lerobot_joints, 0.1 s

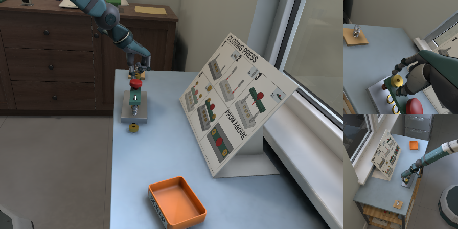R joints 2 35 95 13 0, 696 -4 96, 0 0 -100, 100 -3 0, 11, tips -2 26 125, 32 60 126, 7 45 74. Torso joints 485. Camera 287 -837 502, 49 71 -51, 85 -51 10
{"j1.pos": 1.7, "j2.pos": 35.4, "j3.pos": 94.6, "j4.pos": 13.0, "j5.pos": -0.1, "grip.pos": 12, "thumb_x.pos": -2.0, "thumb_y.pos": 26.0, "thumb_z.pos": 124.8, "index_x.pos": 31.6, "index_y.pos": 60.2, "index_z.pos": 126.0, "middle_x.pos": 7.0, "middle_y.pos": 44.5, "middle_z.pos": 74.2, "t1.pos": 485.1}

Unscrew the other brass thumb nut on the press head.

{"j1.pos": 1.7, "j2.pos": 35.4, "j3.pos": 94.6, "j4.pos": 13.0, "j5.pos": -0.1, "grip.pos": 22, "thumb_x.pos": 10.3, "thumb_y.pos": 18.9, "thumb_z.pos": 124.9, "index_x.pos": 19.7, "index_y.pos": 67.4, "index_z.pos": 126.0, "middle_x.pos": 7.0, "middle_y.pos": 44.1, "middle_z.pos": 73.7, "t1.pos": 485.1}
